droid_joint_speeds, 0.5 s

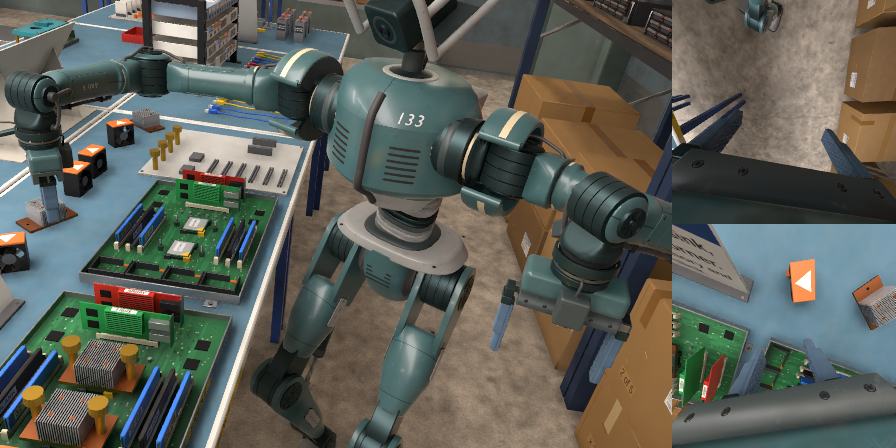R joints 86 64 -79 83 -92 97 43, 492 -423 136, 0 1 -100, -42 -91 -1, 54. L joints 99 85 -78 114 -80 109 -134, 351 408 219, 0 0 -100, -26 97 0, 110. Torso joints 368. Base. Camera 962 453 679, -74 -45 -50, -57 81 12

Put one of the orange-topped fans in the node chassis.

[-0.11, -0.31, -0.03, -0.97, -0.10, -0.19, -0.48, 0.51, 0.00, 0.00, 0.00, 0.00, 0.00, 0.00, 0.00, 0.00, 0.000, 0.000, 0.000, 0.000]
